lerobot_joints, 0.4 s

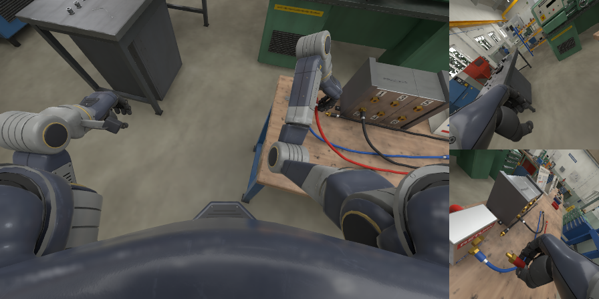R joints -8 42 17 78 -52 -112 67, 509 -343 1016, -4 1 -100, -11 -99 -1, 11, tips 16 33 124, 22 60 126, 4 58 125, -13 55 122, -28 55 109. L joints 98 34 -72 137 42 -88 7, 385 299 1097, 20 -1 -98, -98 0 -20, 25, tips 15 -27 124, 21 -67 125, 5 -67 125, -12 -68 121, -27 -70 109. Torso joints 683. Base. Head 0 66. Camera 93 1 1521, 41 0 -91, 0 -100 0
{"right_j1.pos": -7.6, "right_j2.pos": 41.7, "right_j3.pos": 16.6, "right_j4.pos": 78.3, "right_j5.pos": -52.3, "right_j6.pos": -111.5, "right_j7.pos": 67.5, "right_grip.pos": 12, "right_thumb_x.pos": 15.6, "right_thumb_y.pos": 32.6, "right_thumb_z.pos": 124.1, "right_index_x.pos": 21.9, "right_index_y.pos": 60.3, "right_index_z.pos": 125.7, "right_middle_x.pos": 4.0, "right_middle_y.pos": 57.9, "right_middle_z.pos": 125.3, "right_ring_x.pos": -12.5, "right_ring_y.pos": 55.4, "right_ring_z.pos": 121.8, "right_little_x.pos": -27.6, "right_little_y.pos": 54.7, "right_little_z.pos": 109.4, "left_j1.pos": 98.1, "left_j2.pos": 33.7, "left_j3.pos": -71.6, "left_j4.pos": 136.8, "left_j5.pos": 42.1, "left_j6.pos": -88.2, "left_j7.pos": 7.5, "left_grip.pos": 27, "left_thumb_x.pos": 14.7, "left_thumb_y.pos": -26.7, "left_thumb_z.pos": 124.1, "left_index_x.pos": 21.0, "left_index_y.pos": -67.4, "left_index_z.pos": 125.4, "left_middle_x.pos": 4.6, "left_middle_y.pos": -66.9, "left_middle_z.pos": 125.0, "left_ring_x.pos": -12.3, "left_ring_y.pos": -67.9, "left_ring_z.pos": 121.3, "left_little_x.pos": -27.3, "left_little_y.pos": -69.7, "left_little_z.pos": 108.8, "t1.pos": 682.9, "forward.pos": 0.0, "left.pos": 0.0, "turn_left.pos": 0.0, "pan.pos": 0.0, "tilt.pos": 65.9}

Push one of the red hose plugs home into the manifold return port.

{"right_j1.pos": -9.3, "right_j2.pos": 43.2, "right_j3.pos": 17.7, "right_j4.pos": 71.5, "right_j5.pos": -52.7, "right_j6.pos": -110.7, "right_j7.pos": 75.2, "right_grip.pos": 0, "right_thumb_x.pos": 17.0, "right_thumb_y.pos": 55.0, "right_thumb_z.pos": 115.5, "right_index_x.pos": 20.7, "right_index_y.pos": 46.4, "right_index_z.pos": 120.5, "right_middle_x.pos": 4.4, "right_middle_y.pos": 51.2, "right_middle_z.pos": 122.3, "right_ring_x.pos": -12.1, "right_ring_y.pos": 51.4, "right_ring_z.pos": 120.1, "right_little_x.pos": -27.5, "right_little_y.pos": 55.5, "right_little_z.pos": 109.4, "left_j1.pos": 98.2, "left_j2.pos": 33.6, "left_j3.pos": -71.7, "left_j4.pos": 136.8, "left_j5.pos": 42.1, "left_j6.pos": -88.1, "left_j7.pos": 7.3, "left_grip.pos": 27, "left_thumb_x.pos": 14.7, "left_thumb_y.pos": -26.6, "left_thumb_z.pos": 124.2, "left_index_x.pos": 20.9, "left_index_y.pos": -67.5, "left_index_z.pos": 125.4, "left_middle_x.pos": 4.6, "left_middle_y.pos": -66.9, "left_middle_z.pos": 125.0, "left_ring_x.pos": -12.8, "left_ring_y.pos": -67.5, "left_ring_z.pos": 121.4, "left_little_x.pos": -27.1, "left_little_y.pos": -69.0, "left_little_z.pos": 109.6, "t1.pos": 683.2, "forward.pos": 0.0, "left.pos": 0.1, "turn_left.pos": 0.0, "pan.pos": 0.0, "tilt.pos": 65.8}
